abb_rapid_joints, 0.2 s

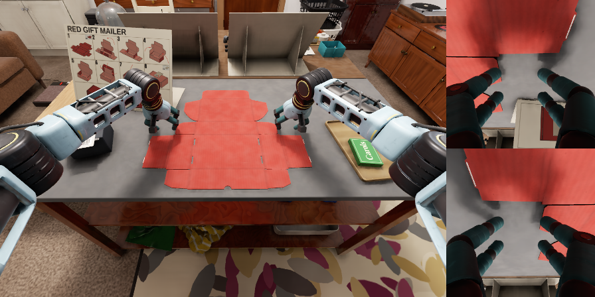R joints 77 28 -79 54 68 -67 -63, 691 -235 817, 37 1 -93, -1 100 0, 45, tips 19 -29 132, 19 33 132, -19 33 132, -19 -32 132. L joints 77 26 -80 56 67 -67 -58, 688 211 816, 37 0 -93, -1 100 0, 45, tips 19 29 132, 19 -32 132, -19 -32 132, -19 33 132. Torso joints 608. Base. Head 0 49. Camera 134 0 1310, 66 0 -75, 0 -100 0
T_ROB_R: MoveAbsJ [76.6,28.0,-78.8,53.9,68.0,-66.9,-63.1], vmax, fine, tool0;
T_ROB_R: g_MoveTo 45.4;
T_ROB_R: Set_thumb [18.6,-29.0,131.5];
T_ROB_R: Set_index [18.6,32.6,131.6];
T_ROB_R: Set_middle [-18.6,32.6,131.6];
T_ROB_R: Set_ring [-18.6,-32.5,131.6];
T_ROB_L: MoveAbsJ [76.9,26.2,-80.1,55.5,66.6,-67.5,-58.3], vmax, fine, tool0;
T_ROB_L: g_MoveTo 45.1;
T_ROB_L: Set_thumb [18.6,29.0,131.5];
T_ROB_L: Set_index [18.6,-32.3,131.6];
T_ROB_L: Set_middle [-18.6,-32.3,131.6];
T_ROB_L: Set_ring [-18.6,32.5,131.6];
Set_torso [607.6];
Set_base [0.0,0.0,0.0];
Set_head [0.1,48.6];

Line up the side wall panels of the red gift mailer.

T_ROB_R: MoveAbsJ [76.6,28.1,-78.9,54.1,67.9,-66.8,-63.0], vmax, fine, tool0;
T_ROB_R: g_MoveTo 30.7;
T_ROB_R: Set_thumb [18.6,-23.0,131.0];
T_ROB_R: Set_index [18.6,23.7,131.6];
T_ROB_R: Set_middle [-18.6,23.7,131.6];
T_ROB_R: Set_ring [-18.6,-23.6,131.6];
T_ROB_L: MoveAbsJ [76.9,26.2,-80.1,55.5,66.5,-67.4,-58.3], vmax, fine, tool0;
T_ROB_L: g_MoveTo 30.5;
T_ROB_L: Set_thumb [18.6,23.0,131.0];
T_ROB_L: Set_index [18.6,-23.5,131.5];
T_ROB_L: Set_middle [-18.6,-23.5,131.5];
T_ROB_L: Set_ring [-18.6,23.7,131.6];
Set_base [0.1,-0.1,0.0];
